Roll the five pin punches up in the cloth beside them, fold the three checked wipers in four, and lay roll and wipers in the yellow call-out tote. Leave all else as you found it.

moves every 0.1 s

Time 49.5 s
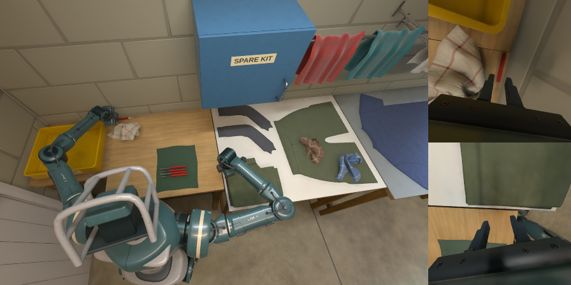C560 R517749340500600500541500409045e568698285 L348756435493587549488450586024e330692336

L502518513500498500500
L501518513
L500518513500499500500e516508512
L500514509e512505509
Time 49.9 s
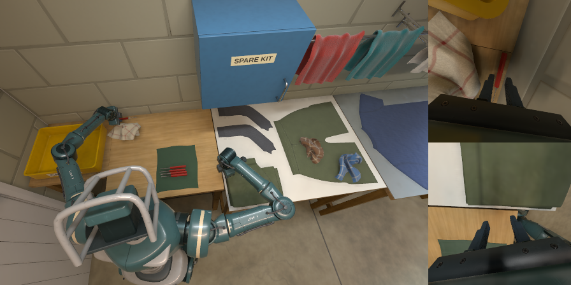C560 R517749340500600500541500409045e568698285 L348764441492587549486450586024e337697342

L500510506e507506504
L500509504e505508504
L499509505
L500509505
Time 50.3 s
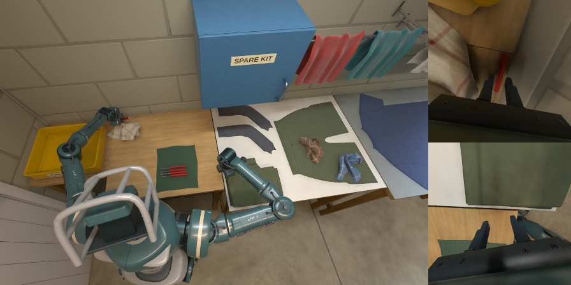C560 R517749340500600500541500409045e568698285 L348768443492587549486450586024e340700344

L500508504
L499505502
hold
hold
L499502502497500500497
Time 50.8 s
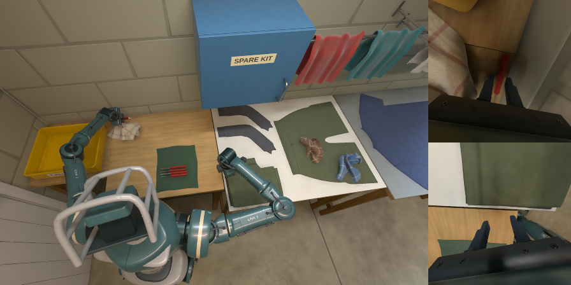C560 R517749340500600500541500409045e568698285 L348769443492587549486450586024e341701345

L499502502494500499496
L500502502492500499500
L501501501492500499500
hold
